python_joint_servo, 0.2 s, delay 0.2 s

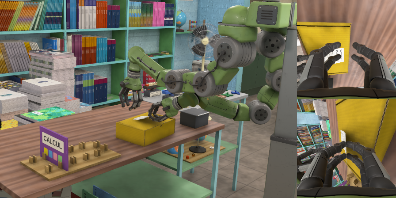R joints -33 -23 36 94 126 70 20, 558 -37 117, 85 -3 -53, -53 3 -85, 0, tips 18 -7 146, 18 5 146, -18 5 146, -18 -7 146. L joints -18 38 32 39 134 125 -30, 664 20 157, 14 -1 -99, 99 -6 14, 28, tips 18 22 147, 18 -22 146, -18 -22 147, -18 22 147. Torso joints 716. Base. Camera -426 1523 675, 53 -81 -25, -83 -56 4
right.servo_j([-0.571, -0.393, 0.636, 1.638, 2.204, 1.229, 0.355])
right.gripper.move(0.000)
right.move_thumb(0.018, -0.007, 0.146)
right.move_index(0.018, 0.005, 0.146)
right.move_middle(-0.018, 0.005, 0.146)
right.move_ring(-0.018, -0.007, 0.146)
left.servo_j([-0.311, 0.657, 0.562, 0.674, 2.338, 2.186, -0.526])
left.gripper.move(0.028)
left.move_thumb(0.018, 0.022, 0.147)
left.move_index(0.018, -0.022, 0.146)
left.move_middle(-0.018, -0.022, 0.147)
left.move_ring(-0.018, 0.022, 0.147)
torso.move(0.716)
base.move(0.000, 0.000, 0.000)

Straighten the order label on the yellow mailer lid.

right.servo_j([-0.580, -0.397, 0.635, 1.641, 2.195, 1.233, 0.364])
right.move_thumb(0.018, -0.001, 0.143)
right.move_index(0.018, -0.001, 0.144)
right.move_middle(-0.018, -0.001, 0.143)
right.move_ring(-0.018, 0.002, 0.141)
left.servo_j([-0.409, 0.734, 0.402, 0.652, 2.416, 2.028, -0.336])
left.gripper.move(0.029)
left.move_index(0.018, -0.022, 0.147)
left.move_ring(-0.018, 0.022, 0.146)
